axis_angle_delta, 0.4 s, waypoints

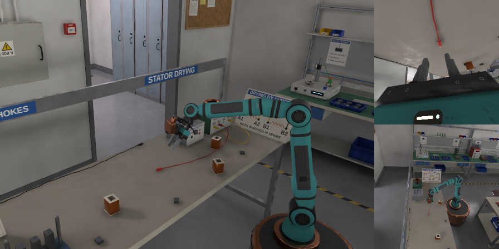R 617 524 129, 5 56 -83, -100 10 0, 40. Base. Camera -643 1427 949, 72 -57 -40, -60 -80 6

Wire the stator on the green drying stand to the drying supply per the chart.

position: -0.3 6.6 -8.3; rotation: -0.66 0.73 0.20 0.1
base: 0.0 0.0 0.0
